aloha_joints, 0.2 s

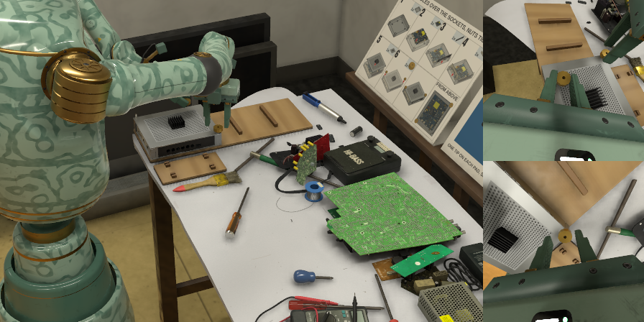R joints 83 -16 -101 48 111 -89 -143, 487 113 78, -1 0 -100, 82 -57 -1, 40. L joints 82 68 -125 123 -13 -38 -71, 445 245 86, 70 -38 -60, -48 -88 0, 22. Torso joints 318. Base. Camera -199 -1526 1159, 35 75 -56, 91 -42 0
[1.433, 1.195, -2.179, 2.147, -0.227, -0.659, -1.233, 0.20, 1.441, -0.275, -1.768, 0.837, 1.930, -1.562, -2.496, 0.36, 0.318, 0.000, 0.000, 0.000]

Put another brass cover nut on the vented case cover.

[1.370, 1.349, -2.202, 2.239, -0.447, -0.543, -1.270, 0.00, 1.439, -0.281, -1.771, 0.826, 1.922, -1.563, -2.498, 0.36, 0.318, 0.000, 0.000, 0.000]
